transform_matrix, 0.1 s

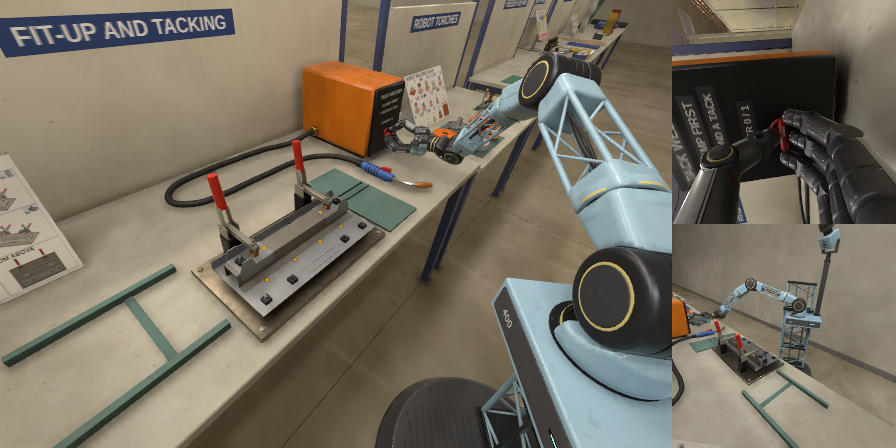R 332 -967 906, 82 -57 -10, -1 17 -99, 11, tips 0 -17 175, 30 7 175, 0 17 178, -30 6 174. Base. Camera 472 284 1433, 4 -77 -64, -99 -10 5
matrix: -0.578 -0.008 0.816 0.332 -0.805 0.170 -0.569 -0.967 -0.134 -0.985 -0.104 0.906; gripper: 0.011; thumb: 0.000 -0.017 0.175; index: 0.030 0.007 0.175; middle: 0.000 0.017 0.178; ring: -0.030 0.006 0.174
base: 0.000 0.000 0.000

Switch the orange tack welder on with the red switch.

matrix: -0.577 -0.073 0.814 0.326 -0.817 0.088 -0.571 -0.962 -0.029 -0.993 -0.110 0.905; gripper: 0.013; thumb: 0.000 -0.018 0.174; index: 0.030 0.010 0.175; middle: 0.000 0.020 0.178; ring: -0.030 0.009 0.174
